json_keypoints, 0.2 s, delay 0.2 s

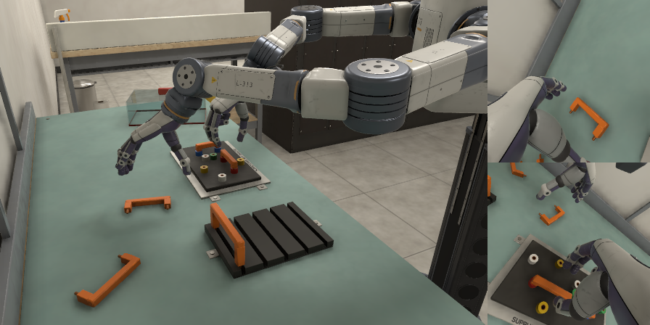R 606 147 94, 1 4 -100, 87 48 3, 45, tips 15 17 124, 24 77 125, 6 76 125, -10 40 66, -21 39 60. L 737 321 91, -1 11 -99, -100 8 2, 96, tips 16 19 119, 21 -112 121, 4 -113 122, -13 -113 118, -28 -109 99. Base. Camera 480 1031 470, 9 -89 -44, -100 -10 -1
{"right": {"points": [604.9, 142.2, 214.2, 577.9, 131.7, 93.4, 634.4, 163.0, 95.3], "thumb": [15.0, 16.9, 123.9], "index": [23.8, 76.6, 125.2], "middle": [6.0, 76.4, 125.5], "ring": [-9.9, 40.3, 65.7], "little": [-21.1, 39.1, 59.9]}, "left": {"points": [738.8, 307.5, 210.1, 679.5, 325.6, 92.2, 795.0, 316.1, 89.6], "thumb": [15.6, 18.5, 119.2], "index": [21.0, -112.3, 120.7], "middle": [3.7, -112.8, 121.5], "ring": [-12.6, -113.3, 118.2], "little": [-28.2, -109.4, 98.8]}, "base": [0.0, 0.0, 0.000]}

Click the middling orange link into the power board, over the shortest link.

{"right": {"points": [604.6, 142.1, 214.6, 577.6, 131.6, 93.7, 634.2, 162.9, 95.7], "thumb": [15.1, 16.4, 123.9], "index": [23.1, 76.4, 125.0], "middle": [6.1, 76.6, 125.5], "little": [-21.7, 38.9, 59.2]}, "left": {"points": [764.8, 317.6, 180.0, 710.2, 302.3, 59.4, 821.9, 333.5, 60.6], "thumb": [15.5, 19.6, 119.2], "middle": [3.8, -112.5, 121.5], "ring": [-12.5, -112.9, 118.1], "little": [-28.5, -111.0, 97.5]}, "base": [-0.1, 0.0, 0.000]}
